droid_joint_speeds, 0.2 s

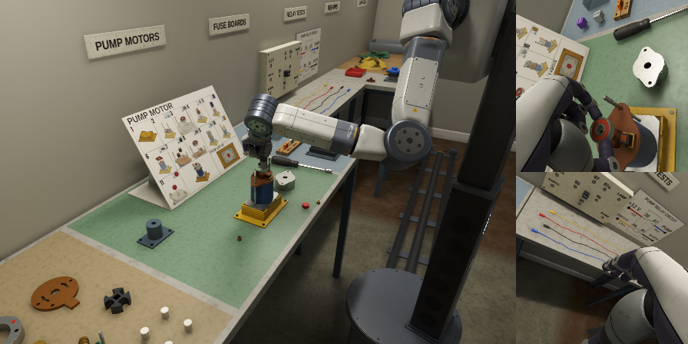R joints -47 65 93 129 93 -98 14, 305 -470 496, 0 0 -100, 100 0 0, 96, tips 15 -12 123, 21 106 124, 4 106 125, -13 107 122, -28 104 102. L joints -20 34 42 97 74 -88 -67, 331 516 143, 0 0 -100, -76 65 0, 14, tips 17 -26 107, 18 -66 108, 6 -45 64, -10 -42 58, -21 -41 52. Torso joints 900. Camera -264 1165 608, 60 -64 -48, -73 -69 0

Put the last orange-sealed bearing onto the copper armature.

[0.00, 0.00, 0.00, 0.00, 0.00, 0.00, 0.00, 0.00, 0.000, 0.000, 0.000, 0.000, 0.000, 0.000, 0.000, 0.000, 0.000, 0.000, 0.000, 0.000, 0.000, 0.000, 0.000, 0.01, 0.00, -0.01, -0.06, 0.00, 0.02, -0.05, 1.00, 0.000, 0.000, 0.000, 0.000, 0.000, 0.000, 0.000, 0.000, 0.000, 0.000, 0.000, 0.000, 0.000, 0.000, 0.000, 0.000]
